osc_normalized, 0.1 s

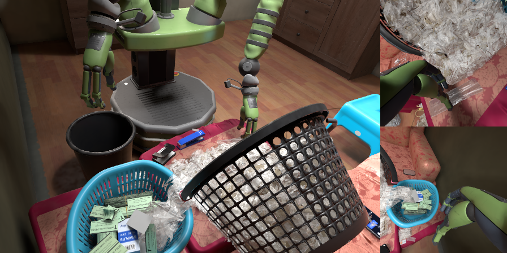R 610 -479 761, -5 5 -100, 72 -69 -8, 62, tips 15 2 145, 23 79 144, 6 79 144. L 637 23 478, -7 2 -100, -97 23 7, 34, tips 15 -16 147, 23 -66 144, 6 -66 143. Camera 1186 -609 1150, -63 43 -64, 50 86 10

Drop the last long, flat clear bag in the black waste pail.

[0.000, 0.000, 0.000, 0.000, 0.000, 0.000, -0.04, 0.000, 0.000, 0.000, 0.000, 0.000, 0.000, 0.000, 0.000, 0.000, -0.002, 0.001, -0.048, 0.000, 0.000, 0.000, 0.42, 0.000, 0.000, 0.000, 0.000, 0.000, 0.000, 0.000, 0.000, 0.000]
